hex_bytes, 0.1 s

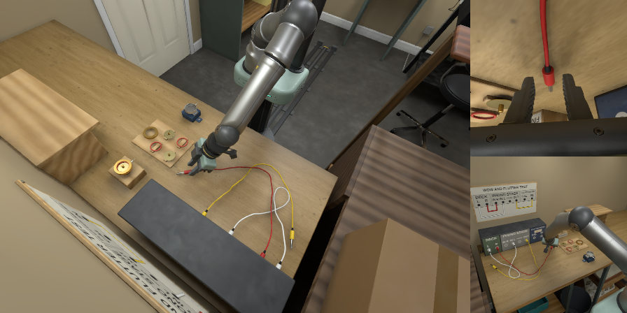R -115 710 364, -56 82 -12, 22 0 -98, 30. Base. Camera 742, 6 86 51, 100 -6 0

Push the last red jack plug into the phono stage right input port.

80B7FB834800800800B9D800800800
